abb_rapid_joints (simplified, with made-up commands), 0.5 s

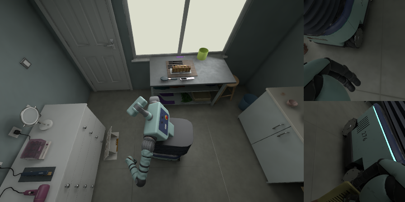R joints 23 36 -38 56 97 -70 -137, 227 -308 174, 5 9 -99, -82 58 1, 0, tips 13 33 104, 18 44 105, 4 46 105. L joints 25 66 -43 110 -149 70 84, 362 343 350, 25 43 -87, 47 73 50, 30, tips 13 -18 104, 18 -60 105, 3 -61 105. Torso joints 7. Base. Camera 58 531 1996, 10 -56 -82, -99 -12 -4
T_ROB_R: MoveAbsJ [22.8,36.1,-37.7,55.6,96.9,-70.1,-137.4], v10, fine, tool0;
T_ROB_R: g_MoveTo 0.0;
T_ROB_R: Set_thumb [12.6,33.4,103.6];
T_ROB_R: Set_index [17.6,44.4,105.3];
T_ROB_R: Set_middle [4.0,45.6,105.1];
T_ROB_L: MoveAbsJ [25.3,66.4,-42.7,110.0,-148.9,70.0,84.4], v10, fine, tool0;
T_ROB_L: g_MoveTo 30.3;
T_ROB_L: Set_thumb [13.1,-17.6,104.1];
T_ROB_L: Set_index [18.2,-60.2,105.0];
T_ROB_L: Set_middle [3.3,-60.8,105.1];
Set_torso [6.6];
Set_base [0.0,0.0,0.0];

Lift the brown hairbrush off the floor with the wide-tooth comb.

T_ROB_R: MoveAbsJ [23.8,34.8,-37.5,52.6,97.0,-69.9,-139.2], v30, fine, tool0;
T_ROB_R: Set_thumb [13.7,43.1,100.9];
T_ROB_R: Set_index [17.0,37.1,102.5];
T_ROB_R: Set_middle [4.1,42.2,103.2];
T_ROB_L: g_MoveTo 30.7;
T_ROB_L: Set_thumb [13.2,-17.4,104.1];
T_ROB_L: Set_index [18.2,-60.1,105.0];
T_ROB_L: Set_middle [3.3,-61.0,104.9];
Set_base [-0.1,-0.1,0.0];
